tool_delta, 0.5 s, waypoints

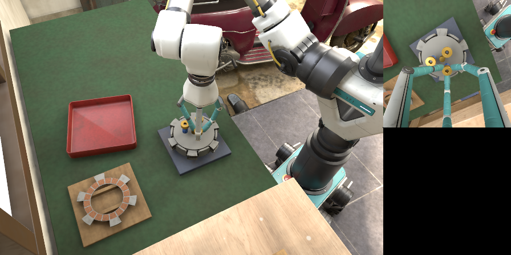R 30 684 488, 0 100 0, 83 0 -56, 18, tips 0 -15 199, 13 8 199, -14 8 199. Camera 787, 1 81 59, 100 -2 0

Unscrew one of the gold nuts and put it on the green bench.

R500500499500500350485t500518493i477486489m523487490
